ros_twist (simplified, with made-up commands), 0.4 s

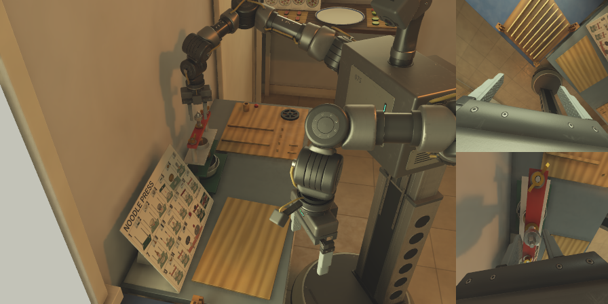R 545 -448 288, 0 2 -100, -99 17 0, 42. L 517 391 472, 0 0 -100, 0 -100 0, 110. Base. Camera 831 888 1168, -22 -76 -61, -95 31 -4

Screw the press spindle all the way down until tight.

right_twist: {linear: {x: -0.001, y: 0.000, z: -0.002}, angular: {x: 0.00, y: 0.01, z: 1.97}}
right_gripper: {position: 0.042}
left_twist: {linear: {x: 0.000, y: 0.000, z: 0.000}, angular: {x: 0.00, y: 0.00, z: 0.00}}
left_gripper: {position: 0.110}
cmd_vel: {linear: {x: 0.000, y: 0.000}, angular: {z: 0.000}}
